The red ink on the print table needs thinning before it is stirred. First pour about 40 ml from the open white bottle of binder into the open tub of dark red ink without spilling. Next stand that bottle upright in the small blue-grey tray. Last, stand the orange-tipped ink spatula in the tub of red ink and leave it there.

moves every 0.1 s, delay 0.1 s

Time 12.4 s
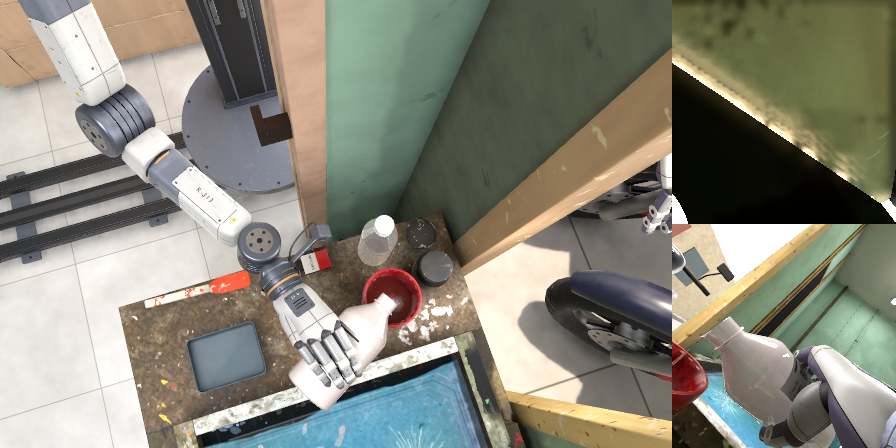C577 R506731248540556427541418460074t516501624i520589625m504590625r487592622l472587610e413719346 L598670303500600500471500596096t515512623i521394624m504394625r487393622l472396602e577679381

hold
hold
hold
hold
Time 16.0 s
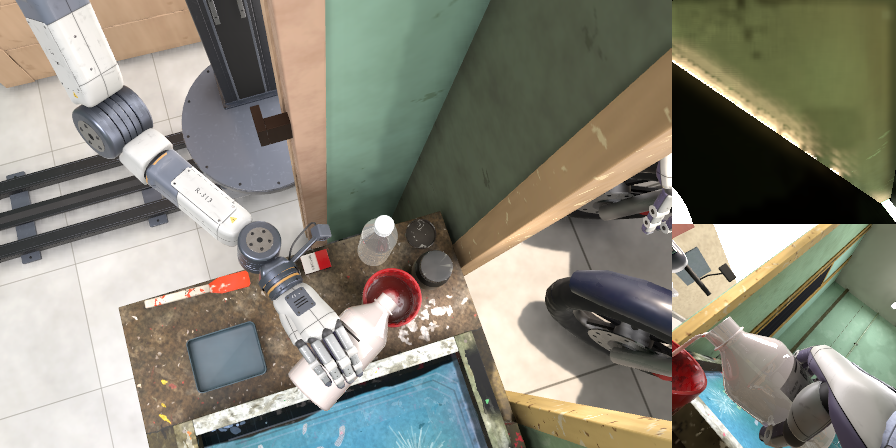C577 R506730248539555426542418461074t516501624i520589625m504590625r487592622l472587610e413719345 L598670303500600500471500596096t515512623i521394624m504394625r487393622l472396602e577679381

hold
hold
hold
hold
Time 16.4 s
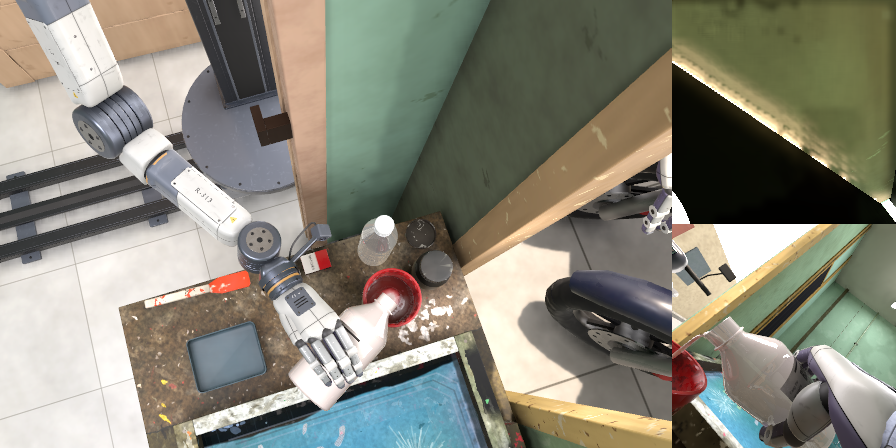C577 R506730248539555426542418461074t516501624i520589625m504590625r487592622l472587610e413719345 L598670303500600500471500596096t515512623i521394624m504394625r487393622l472396602e577679381

hold
hold
hold
hold
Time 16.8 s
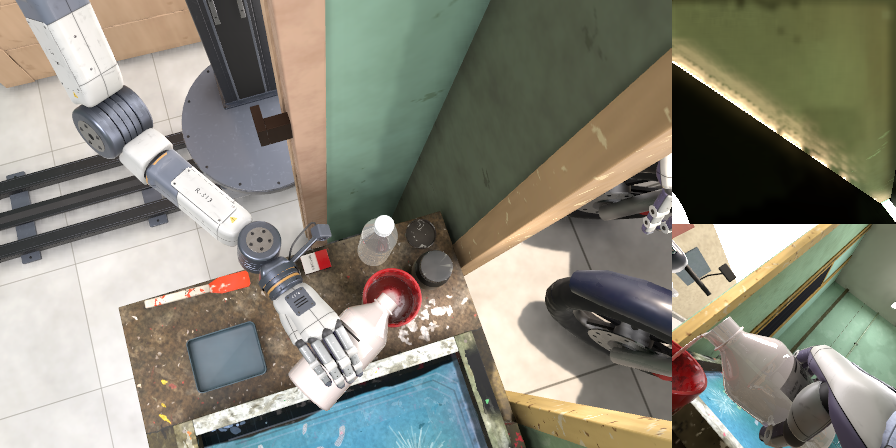C577 R506730248539555426542418461074t516501624i520589625m504590625r487592622l472587610e413719345 L598670303500600500471500596096t515512623i521394624m504394625r487393622l472396602e577679381

hold
hold
hold
hold
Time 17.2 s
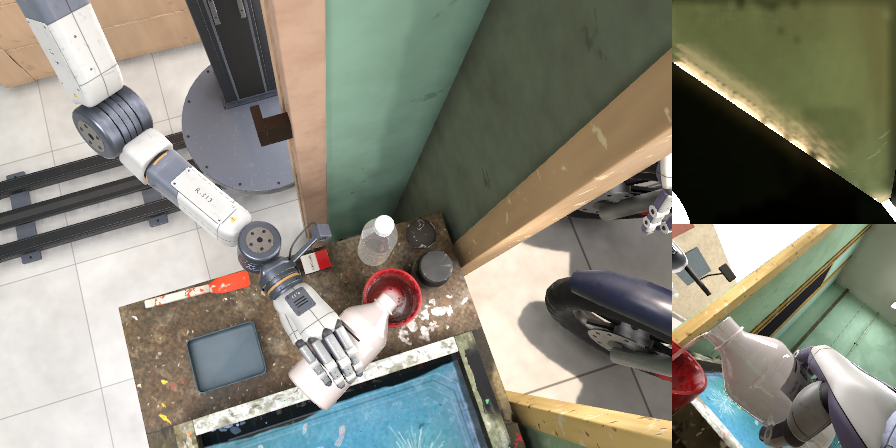C577 R506730248539555426542418461074t516501624i520589625m504590625r487592622l472587610e413719345 L598670303500600500471500596096t515512623i521394624m504394625r487393622l472396602e577679381

hold
hold
hold
hold
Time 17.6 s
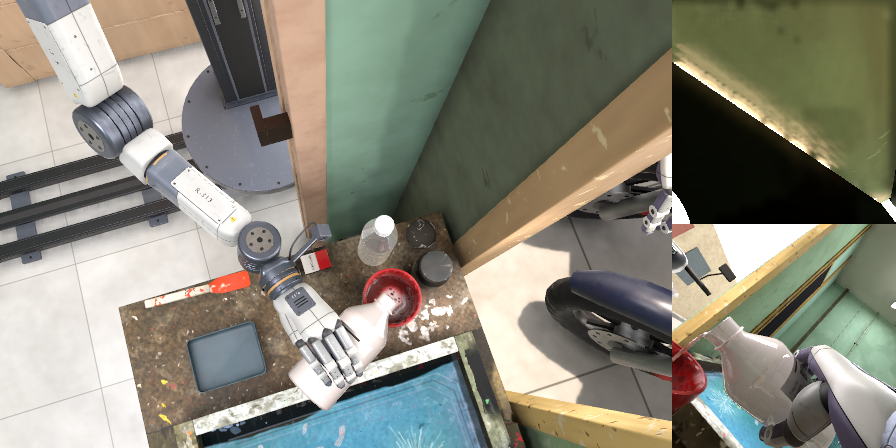C577 R506730248539555426542418461074t516501624i520589625m504590625r487592622l472587610e413719345 L598670303500600500471500596096t515512623i521394624m504394625r487393622l472396602e577679381

hold
hold
hold
hold
